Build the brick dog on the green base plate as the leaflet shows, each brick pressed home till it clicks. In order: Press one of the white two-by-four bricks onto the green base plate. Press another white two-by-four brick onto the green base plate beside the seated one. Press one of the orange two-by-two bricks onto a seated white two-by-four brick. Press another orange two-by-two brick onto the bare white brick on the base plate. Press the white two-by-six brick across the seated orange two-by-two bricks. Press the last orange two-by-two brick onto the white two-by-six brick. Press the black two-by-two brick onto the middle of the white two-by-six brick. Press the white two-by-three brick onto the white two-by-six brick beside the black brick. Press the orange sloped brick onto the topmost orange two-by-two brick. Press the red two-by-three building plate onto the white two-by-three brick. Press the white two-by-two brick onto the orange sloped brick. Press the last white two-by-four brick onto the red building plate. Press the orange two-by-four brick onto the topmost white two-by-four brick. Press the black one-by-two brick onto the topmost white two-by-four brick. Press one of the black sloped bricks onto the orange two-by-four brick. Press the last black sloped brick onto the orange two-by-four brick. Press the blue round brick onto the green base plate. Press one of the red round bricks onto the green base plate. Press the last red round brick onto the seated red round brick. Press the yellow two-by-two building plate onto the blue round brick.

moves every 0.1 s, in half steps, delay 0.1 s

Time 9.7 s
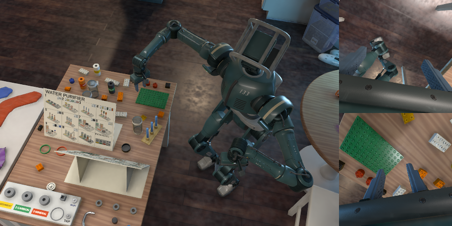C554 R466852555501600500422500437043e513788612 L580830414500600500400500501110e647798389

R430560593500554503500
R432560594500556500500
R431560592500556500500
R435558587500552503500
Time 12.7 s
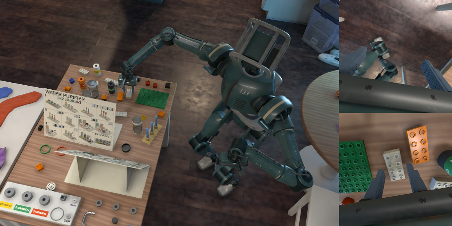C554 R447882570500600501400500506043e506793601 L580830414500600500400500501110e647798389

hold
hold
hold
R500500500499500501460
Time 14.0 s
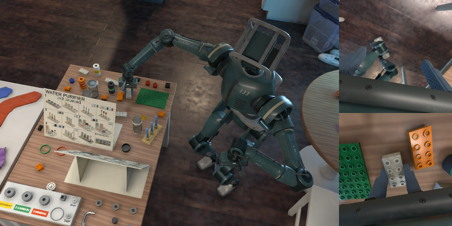C554 R447885570499600500400499506031e505795601 L580830414500600500400500501110e647798389

R507450498
R539434492499504499500
R577438486500508497500
R609452480500512497500
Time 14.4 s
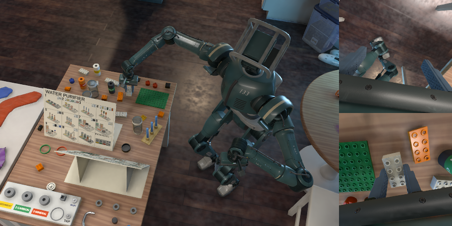C554 R450877569499600500400499507031e508792605 L580830414500600500400500501110e647798389

R625470477500512497500
R632486476500512497500
R630498474500512497500
R623520476500512497500
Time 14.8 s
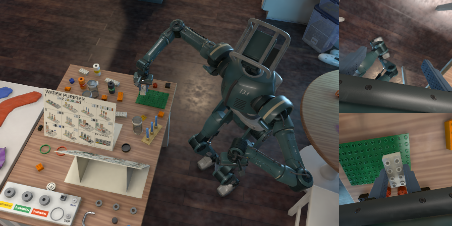C554 R474869564500600500401500515031e520791619 L580830414500600500400500501110e647798389

R609540480500510497500
R569556489500506497500
R528558496
R503540500
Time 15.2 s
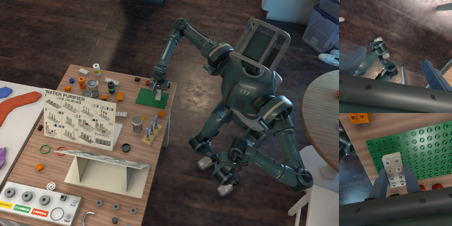C554 R495876560500600500402500522031e525792622 L580830414500600500400500501110e647798389

hold
hold
hold
R500502503499502501500
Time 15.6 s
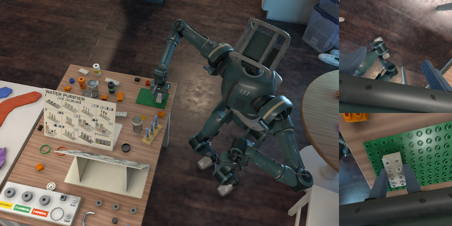C554 R496881560501600500402501522031e523793621 L580830414500600500400500501110e647798389

R502504504500502503500
R503506505
R500508503
R500510500
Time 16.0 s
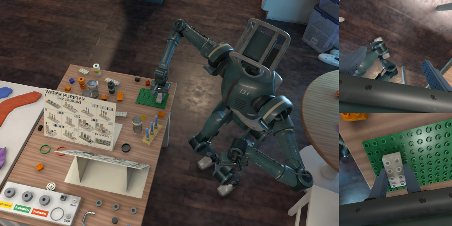C554 R496882561499600500403499523031e524793621 L580830414500600500400500501110e647798389

R500510500
R500514500
R501518501
R501520501
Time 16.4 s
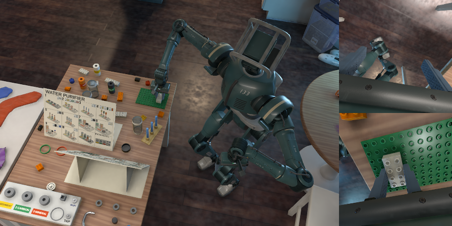C554 R496883561499600500403499523031e523793621 L581830414500600500400500501110e647798389

hold
hold
R501506501
R501496501
R501492501
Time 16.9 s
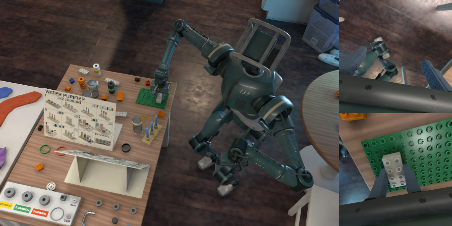C554 R496883561499600500403499523031e523793621 L580830414500600500400500501110e647798389

hold
hold
R499500499
hold
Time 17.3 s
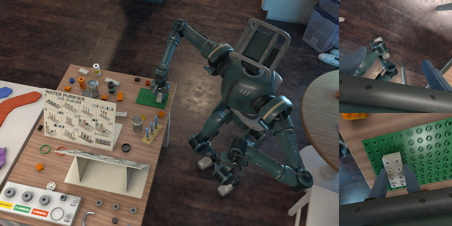C554 R496882561499600500403499523031e524793622 L580830414500600500400500501110e647798389

hold
R501502499
hold
R500504500
R500506500
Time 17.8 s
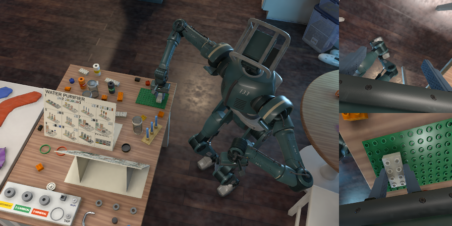C554 R496882561499600500403499523031e524793621 L580830414500600500400500501110e647798389

R500510500
R500512500
R500512500
R500514500
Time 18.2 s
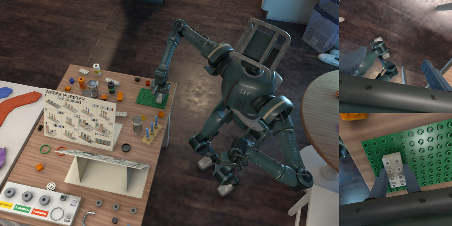C554 R496883561499600500403499523031e523793621 L581830414500600500400500501110e647798389

hold
hold
R501520501
R501524501
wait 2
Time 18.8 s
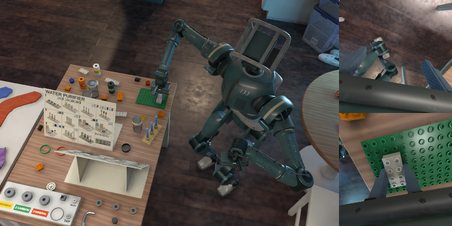C554 R496884561499600500403499523031e523793621 L581830414500600500400500501110e647798389

R501512501499500499511
R501506501
R500502500
hold
